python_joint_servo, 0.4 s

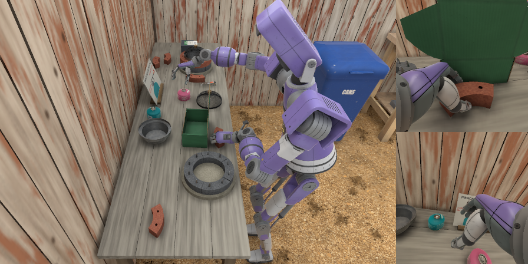R joints 41 67 -21 64 94 -40 -6, 541 -545 213, 31 29 -91, 93 -30 22, 69, tips 14 5 125, 21 89 126, 3 89 126, -13 89 122. L joints 41 1 -96 87 146 67 -54, 316 -222 26, 26 -56 -79, -97 -12 -23, 40, tips 16 -16 125, 20 -71 125, 4 -70 125, -13 -67 121. Torso joints 512. Base. Camera 432 927 1109, 0 -74 -67, -100 0 1
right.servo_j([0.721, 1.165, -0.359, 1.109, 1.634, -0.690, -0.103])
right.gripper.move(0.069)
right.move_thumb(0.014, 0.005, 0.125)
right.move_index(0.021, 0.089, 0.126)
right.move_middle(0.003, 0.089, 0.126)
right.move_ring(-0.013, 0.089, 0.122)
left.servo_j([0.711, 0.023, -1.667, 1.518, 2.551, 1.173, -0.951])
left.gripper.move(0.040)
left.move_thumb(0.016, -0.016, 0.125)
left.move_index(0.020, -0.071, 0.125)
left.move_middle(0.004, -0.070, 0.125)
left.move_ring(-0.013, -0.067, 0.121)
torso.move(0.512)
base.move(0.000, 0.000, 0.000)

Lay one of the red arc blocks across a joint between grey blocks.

right.servo_j([0.719, 1.166, -0.359, 1.111, 1.634, -0.689, -0.101])
right.move_thumb(0.015, 0.005, 0.125)
left.servo_j([0.682, 0.080, -1.677, 1.719, 2.539, 1.300, -1.028])
left.gripper.move(0.025)
left.move_thumb(0.018, -0.058, 0.110)
left.move_index(0.020, -0.047, 0.117)
left.move_middle(0.005, -0.057, 0.121)
left.move_ring(-0.012, -0.062, 0.120)
